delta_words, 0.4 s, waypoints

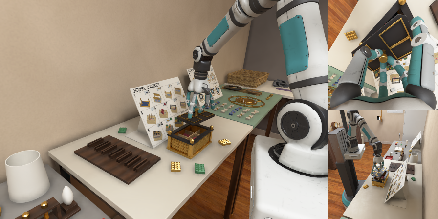R 169 331 907, 0 100 1, -71 -1 71, 16, tips 0 -16 146, 90 -29 145, 9 13 146, -9 13 146, -89 -29 145. Base. Camera 518, 2 35 94, 100 -5 0

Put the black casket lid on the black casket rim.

R left 19 down 40 near 18 tipnear 1 ccw 7 close 15t500521487i500500500m488484488r512483488l500500500 B500500500
